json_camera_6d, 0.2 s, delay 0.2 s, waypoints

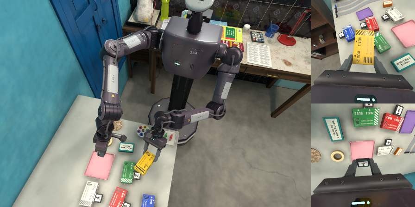R -259 234 847, -23 71 66, -6 67 -74, 39. L -27 269 878, -25 93 28, -81 -36 47, 60. Camera 1004, 3 -55 -84
{"right": {"position": [-0.259, 0.234, 0.847], "rotation": [0.971, 0.213, 0.108, -0.065, 0.669, -0.740], "gripper": 0.039}, "left": {"position": [-0.027, 0.269, 0.878], "rotation": [-0.532, 0.106, -0.840, -0.807, -0.362, 0.466], "gripper": 0.060}}

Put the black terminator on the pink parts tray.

{"right": {"position": [-0.272, 0.248, 0.855], "rotation": [0.951, 0.074, 0.301, 0.176, 0.671, -0.720], "gripper": 0.029}, "left": {"position": [-0.016, 0.297, 0.881], "rotation": [-0.404, 0.205, -0.892, -0.890, -0.312, 0.331], "gripper": 0.050}}
